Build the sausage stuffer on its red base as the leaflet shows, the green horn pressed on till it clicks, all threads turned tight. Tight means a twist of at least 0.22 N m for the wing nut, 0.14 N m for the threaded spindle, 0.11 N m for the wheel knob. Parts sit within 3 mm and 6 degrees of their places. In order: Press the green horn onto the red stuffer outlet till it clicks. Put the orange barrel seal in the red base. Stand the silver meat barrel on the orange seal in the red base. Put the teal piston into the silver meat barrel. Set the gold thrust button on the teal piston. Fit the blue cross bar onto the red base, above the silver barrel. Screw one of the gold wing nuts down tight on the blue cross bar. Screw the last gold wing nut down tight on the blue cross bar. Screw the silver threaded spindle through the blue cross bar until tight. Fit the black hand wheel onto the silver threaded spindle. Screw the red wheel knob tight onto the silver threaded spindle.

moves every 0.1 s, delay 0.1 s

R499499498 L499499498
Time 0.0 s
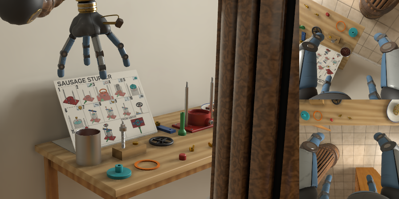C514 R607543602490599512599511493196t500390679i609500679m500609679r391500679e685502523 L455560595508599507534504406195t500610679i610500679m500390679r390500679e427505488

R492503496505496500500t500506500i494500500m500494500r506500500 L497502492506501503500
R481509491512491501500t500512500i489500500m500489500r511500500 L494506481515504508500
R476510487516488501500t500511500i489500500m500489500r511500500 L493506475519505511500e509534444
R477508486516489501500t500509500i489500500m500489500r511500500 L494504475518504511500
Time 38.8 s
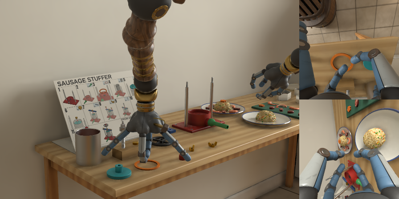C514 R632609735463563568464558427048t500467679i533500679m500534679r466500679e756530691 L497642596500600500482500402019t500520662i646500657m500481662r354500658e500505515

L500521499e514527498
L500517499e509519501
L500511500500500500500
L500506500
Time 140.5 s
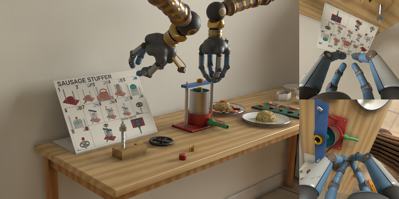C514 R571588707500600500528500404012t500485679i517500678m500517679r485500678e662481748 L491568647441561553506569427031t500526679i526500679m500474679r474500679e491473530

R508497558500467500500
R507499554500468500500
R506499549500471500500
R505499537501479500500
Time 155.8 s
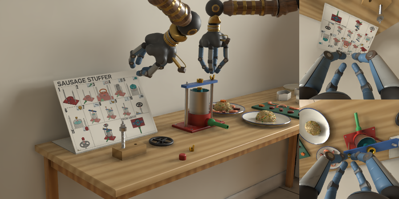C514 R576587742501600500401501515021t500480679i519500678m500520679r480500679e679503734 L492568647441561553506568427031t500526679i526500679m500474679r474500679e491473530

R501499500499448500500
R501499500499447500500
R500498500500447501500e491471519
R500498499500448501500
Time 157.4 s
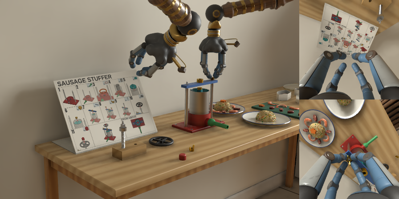C514 R576593742500600499415500447021t500480679i519500678m501520679r480500679e677498738 L492568647441561553506568427031t500526679i526500679m500474679r474500679e491473530

R501500498500550500500
R501500499500550500500
R501500499500549500500e497524479
R500500499501549500500
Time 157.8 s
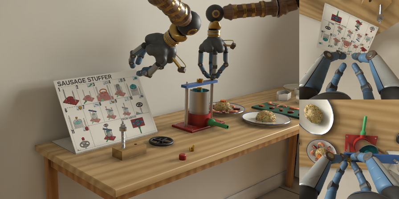C514 R576593742500600499402500521020t500481679i519500678m500520679r480500679e679509728 L492568647441561553506568427031t500526679i526500679m500474679r474500679e491473530

R500499499501550499500t500500499
R501499499500550499500e493523475
R501500499501550500500
R501500499501550500500m499499500
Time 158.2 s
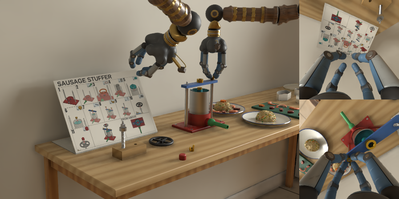C514 R576593742500600499443501582021t500480679i519500678m501521679r480500679e677520717 L492568647441561553506568427031t500526679i526500679m500474679r474500679e491473530

R501500499501550500500m499498499e490520474
R501500499501549499500
R501499499501549499500m498498499
R501500499501550500500t500501500e487514475
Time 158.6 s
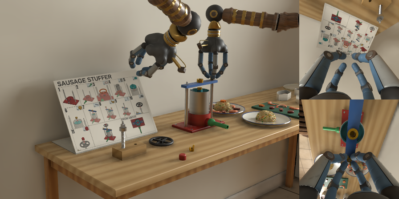C514 R576593742501600499516501599021t500480678i519500678m501520679r480500679e673529704 L492568646441561553506568427031t500526679i526500679m500474679r474500679e491473530

R501500499501550500500
R501499499501549500500m497498499e487511479
R501499499501549500500
R501499499501550500500e487507484
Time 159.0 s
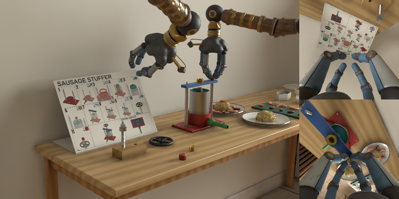C514 R576593742500600499580500561020t500481679i519500678m501520679r480500679e668534693 L492568646441561553506568427031t500526679i526500679m500474679r474500679e491473530

R501499499501550499500
R500499499501549500500m497499499
R500500499501543500500e491503491
R501499499500524500500t500500501
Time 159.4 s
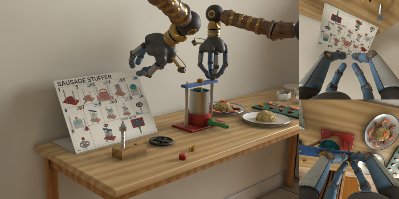C514 R576593742500600499599500490019t500481679i519500678m500519678r480500679e663537686 L491568647441561553506568427031t500526679i526500679m500474679r474500679e491473530

R501499500500507500500
hold
Rt500500499m497500500
hold
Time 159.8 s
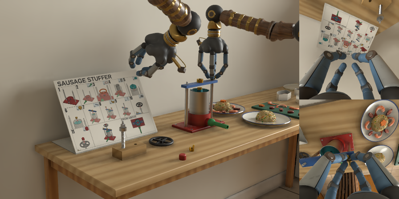C514 R576593742500600499597499477019t500480679i519500678m500519678r480500679e663537686 L492568647441561553506569427031t500526679i526500679m500474679r474500679e491473530

hold
R501491499
R501480499m498500501
R500481500500484500500
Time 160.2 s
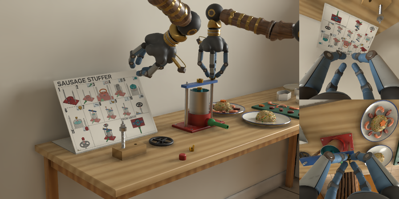C514 R576589742500600500597500477020t500480679i519500678m498520679r480500679e663537687 L491568646441561553506569427031t500526679i526500679m500474679r474500679e491473530

R501491500500462500500m501500500e506493518
R501497500500450500500m502500500e510492521
R502499501500448500500
R502500500499448500500e510489524
